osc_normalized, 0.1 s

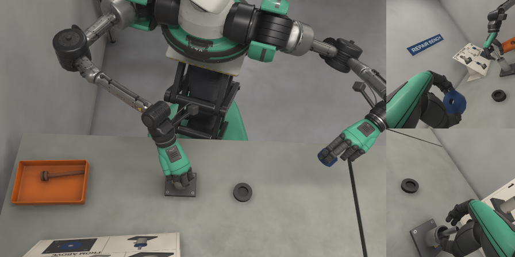R 516 75 121, 1 0 -100, 68 73 1, 34, tips 15 22 124, 24 71 125, 6 71 126, -10 40 64, -22 39 59. L 374 464 217, 47 -33 -82, -68 45 -58, 41, tips 14 -18 124, 23 -74 125, 6 -73 125, -10 -43 56, -22 -42 51. Base. Camera 881 222 1163, -44 -13 -89, -31 95 1

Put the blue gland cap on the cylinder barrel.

[-0.001, -0.001, 0.039, 0.000, 0.000, 0.000, 0.28, 0.000, 0.000, 0.000, 0.000, 0.000, 0.000, 0.000, 0.000, 0.000, 0.000, 0.000, 0.000, 0.000, 0.000, 0.000, 0.042, -0.044, 0.007, 0.007, 0.025, 0.078, 0.47, 0.000, 0.000, 0.000, 0.000, 0.000, 0.000, 0.000, 0.000, 0.000, 0.000, 0.000, 0.000, 0.000, 0.000, 0.000, 0.000, 0.000, 0.000]
